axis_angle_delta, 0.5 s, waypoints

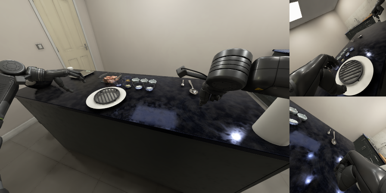R 530 -95 1030, 9 -2 -100, 96 -25 9, 0, tips 21 44 80, 17 48 125, 6 43 75, -10 40 66, -22 39 60. L 503 554 1054, 38 -27 -89, -72 52 -46, 69, tips 15 -5 124, 21 -89 126, 4 -89 125, -12 -90 122, -27 -91 109. Camera 155 30 1297, 78 27 -56, 30 -95 -4

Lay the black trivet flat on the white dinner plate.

right position: 0.0 0.0 0.0; thumb: 0.0 0.1 0.0; index: 0.0 0.0 0.0; middle: 0.0 0.0 0.1; ring: 0.0 0.0 0.1; little: 0.0 0.0 0.0
left position: -0.2 0.2 1.2; rotation: 0.41 0.91 -0.02 1.1; gripper: 7.9; thumb: 0.0 0.5 0.0; index: 0.0 -0.5 0.0; middle: 0.0 -0.5 0.0; ring: 0.0 -0.5 0.0; little: 0.0 -0.5 -0.2
